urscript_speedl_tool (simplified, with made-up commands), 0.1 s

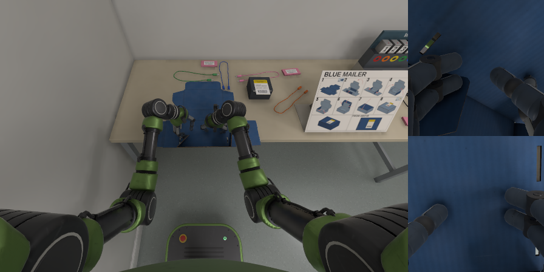R 51 755 508, 3 97 25, 100 -4 1, 55, tips 0 -37 146, 12 36 146, -12 35 147. L -81 729 483, 24 97 -4, 73 -15 67, 26, tips 0 22 145, 12 -22 147, -12 -20 146. Base. Head 0 58. Camera 1577, 0 85 53, 100 0 0

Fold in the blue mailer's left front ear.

right: speedl(in_tool([0.000, 0.000, 0.000, 0.00, 0.00, 0.00]), a=5)
right: rq_move(128)
right: set_thumb([0.000, 0.000, 0.000])
right: set_index([0.000, 0.000, 0.000])
right: set_middle([0.000, 0.000, 0.000])
left: speedl(in_tool([-0.095, -0.002, 0.055, 0.00, -0.35, 0.48]), a=5)
left: rq_move(202)
left: set_thumb([0.000, 0.000, 0.000])
left: set_index([0.000, 0.000, 0.000])
left: set_middle([0.000, 0.000, 0.000])
set_base([0.000, 0.000, 0.00])
set_head([0.00, 0.00])
